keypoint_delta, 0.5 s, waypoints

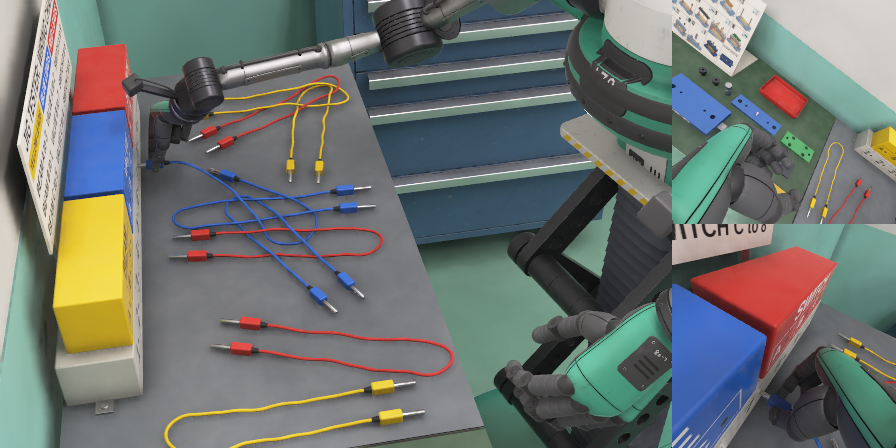R -338 891 1304, -33 93 -15, -34 4 94, 3, tips 16 33 125, 16 59 125, 6 45 62, -10 43 56, -22 42 51. L 156 621 582, -47 57 68, 57 -40 72, 25, tips 15 -26 124, 21 -67 126, 4 -67 125, -12 -68 122, -27 -69 109. Base. Camera 939, -2 62 78, 100 3 0

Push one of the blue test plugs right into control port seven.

R500500500503500494498500506t500496500i500504500m500500502r500499502l500499501 L500500500503498503498502497m500500500r500500500l500500500 B500500500
